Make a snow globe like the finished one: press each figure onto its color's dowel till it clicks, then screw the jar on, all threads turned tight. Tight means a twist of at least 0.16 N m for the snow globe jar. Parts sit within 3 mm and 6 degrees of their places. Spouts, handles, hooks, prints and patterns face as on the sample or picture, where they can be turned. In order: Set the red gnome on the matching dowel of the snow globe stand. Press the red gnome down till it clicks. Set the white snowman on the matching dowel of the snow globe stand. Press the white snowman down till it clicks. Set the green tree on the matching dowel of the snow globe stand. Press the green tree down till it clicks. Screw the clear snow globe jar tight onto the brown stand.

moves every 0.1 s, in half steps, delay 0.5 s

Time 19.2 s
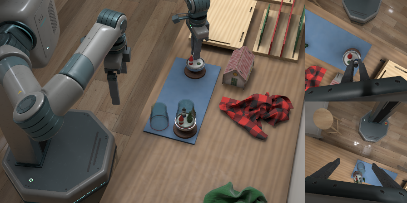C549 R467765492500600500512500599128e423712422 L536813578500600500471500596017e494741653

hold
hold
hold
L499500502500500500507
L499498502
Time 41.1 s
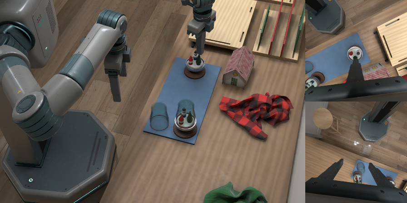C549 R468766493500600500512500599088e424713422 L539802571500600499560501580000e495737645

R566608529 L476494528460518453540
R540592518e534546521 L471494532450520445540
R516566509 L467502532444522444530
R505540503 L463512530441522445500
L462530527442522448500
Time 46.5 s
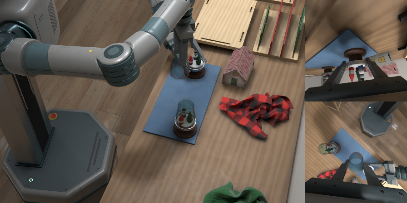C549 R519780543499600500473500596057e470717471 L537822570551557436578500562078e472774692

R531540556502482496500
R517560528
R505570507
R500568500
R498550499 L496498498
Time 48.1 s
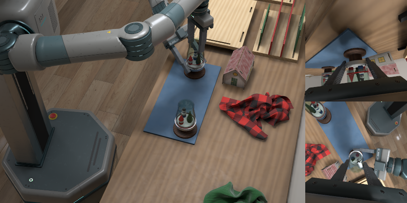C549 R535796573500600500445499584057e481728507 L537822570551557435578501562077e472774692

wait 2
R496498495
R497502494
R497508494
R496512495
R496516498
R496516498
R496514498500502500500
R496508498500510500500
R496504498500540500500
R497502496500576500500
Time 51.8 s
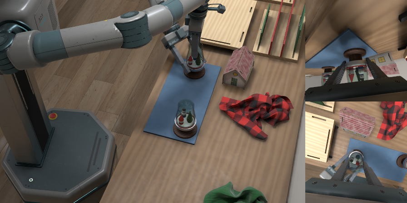C549 R535800572500600500468500405057e479718510 L537822570551557435578501562077e472774692

R496504498499614502500
R496504498499578502500
R496502498499544502500
hold
hold
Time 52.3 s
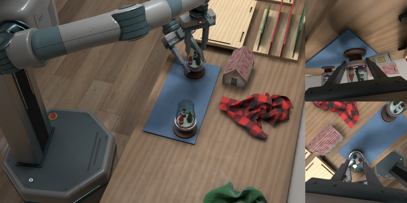C549 R535800572500600501401500488057e477712513 L537822570551557435578501562077e472774692

hold
hold
R496502498500500500510
R496500498
R496498498500498500500
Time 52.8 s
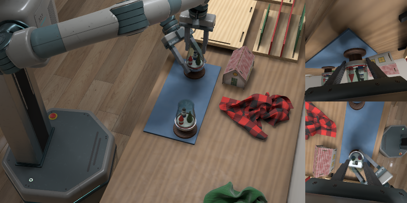C549 R535800572500600500405500531057e477710514 L537822570551557435578501562077e472774692

R496496498500488500500
R496496498500458500500
R496498498500422500500
R496498498500390500500
R496498498500372500500
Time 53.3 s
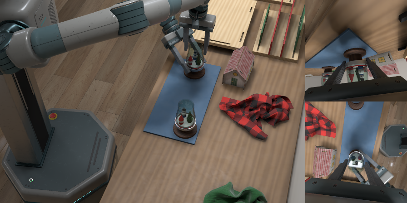C549 R535801572500600500405500532067e477710514 L537822570551557435578501562077e472774692

R499498497500362500500
R499498497500358500500e506526497
R496498498501358498500
R496496498501358498500
R496498498501358498500
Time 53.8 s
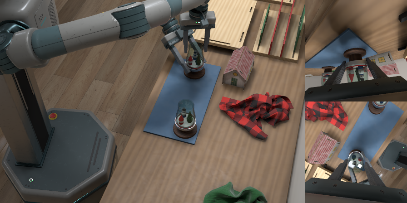C549 R535801572500600500401500485067e477712513 L537822570551557435578501562077e472774692

R496498498500358500500
R498498499500358500500
R499498497500358500500
R498500499502358501500
R496498498502358501500
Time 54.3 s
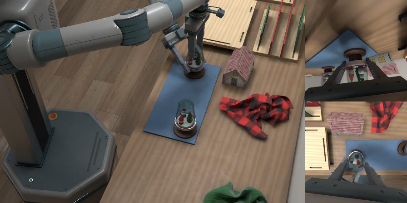C549 R535800572500600500463500407067e479716510 L537822570551557435578501562077e472774692

R496498498500358500500
R496498498501358498500
R496498498501358498500
R496498498500358500500e503516504
R498498499500360500500
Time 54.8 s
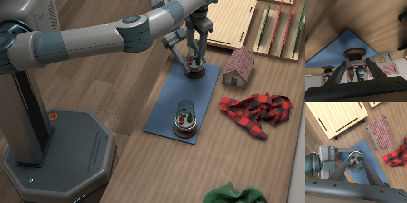C549 R535800572499600500562500421067e480721508 L537822570551557435578501562077e472774692

R498498499500368500496
R496500498500400500500
R497502496500434500496
R496500498500466500500
R496500498500486500496
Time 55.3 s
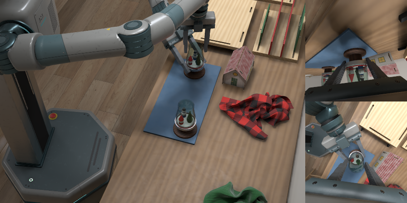C549 R535800572500600500599500514067e480725507 L537822570550557435578501562077e472774692

hold
R496500498500502500500
R496500498502518501500
R496500498502540501496
R496500498500576500500
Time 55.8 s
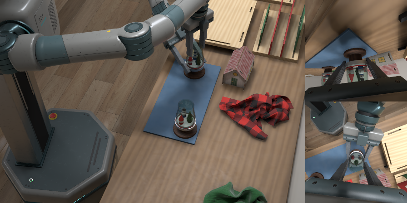C549 R535801572500600500575500566058e481727507 L537822570551557435579500562077e472774692

R496500498500606500500
R496500498500626500500
R496500498500636500500e500488512
R498500499500640500500
R498500499500640500500
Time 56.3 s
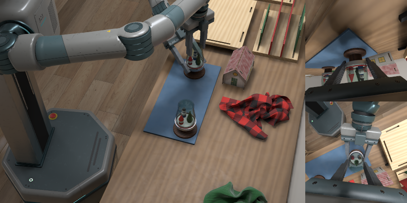C549 R535801572500600500586500550058e481727507 L537822570550557435579501562077e472774692

R498500499500640500500
R498500499500640500500 L496498498501500498500
R498500499500640500500e499484515
R498500499500640500500
R499502497500640500500
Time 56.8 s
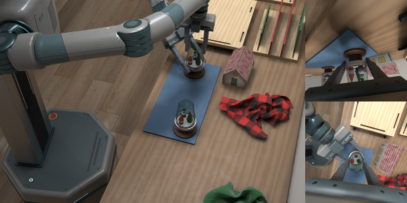C549 R535801572500600500594500466058e480725507 L537822570550557435579501562077e472774692

R499502497500640500500
R499502497499640502500
R499502497499640502500
R499502497499640502500
R497502496500638500500
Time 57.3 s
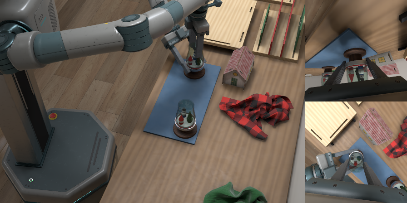C549 R535801572500600500520500402058e479721508 L537822570551557435578501562077e472774692

R497502496499634502500
R497502496497624501500e495482522
R497502496499598502500 L498498499
R497500496499570502500
R497500496499548502500
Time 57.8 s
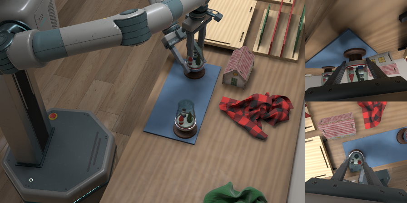C549 R535801573500600501426500432058e479717510 L537822570551557435578501562077e472774692

R497500496499536502500
R497500496499524502500
L498498499500498500505
R496500498500508500500
R496500498500504500500
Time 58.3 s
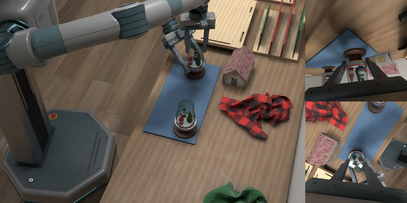C549 R535801573500600500400500500058e477712513 L537822570550557435579500561077e472774692

hold
hold
hold
hold
R496498498500502500527
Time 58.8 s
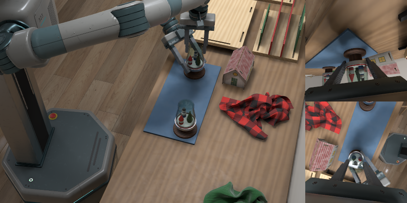C549 R535801572500600500401500513058e477711513 L537822570550557435579500561077e472773692

R496496498 L498498499500498500533
L498496499500498500500
R498492499 L497496501
R498480499
R498462499 L495496502
R498434499 L489488508
R496410498 L480480519
R496400498 L468464537
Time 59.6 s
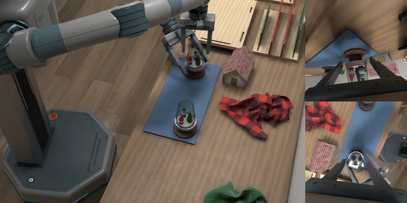C549 R535801572500600500401500514085e477711513 L537822570550557435579500562110e472774692

R496406498 L458452552
R496430498 L452444558
R496458498 L451446555
L462458543e469464544
L474472527e481474526
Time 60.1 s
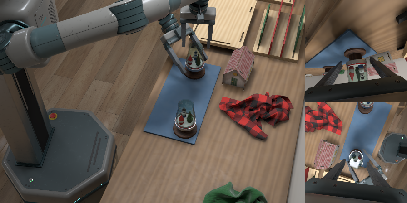C549 R535792572500600500401500514085e476706513 L536821572551557435579500562110e471773694

L486484513e491480516
Le497492505
hold
hold
hold
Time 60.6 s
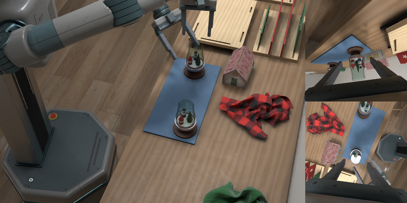C549 R535779572500600500401500514085e473700514 L527811583551557436578500562110e463766706

hold
hold
hold
hold
hold
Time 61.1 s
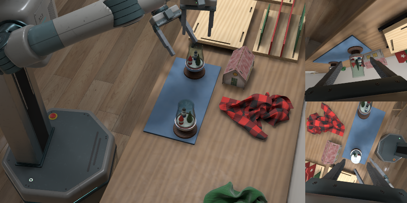C549 R535779572500600500401500514085e473700514 L525809585551557435579500562110e462764708

hold
hold
hold
hold
hold
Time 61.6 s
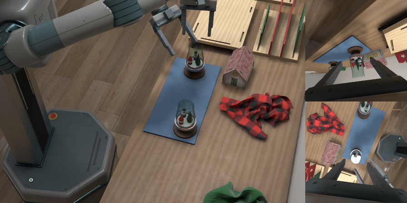C549 R535779572500600500401500514085e473700514 L525809585551557435579500562110e462764708

done
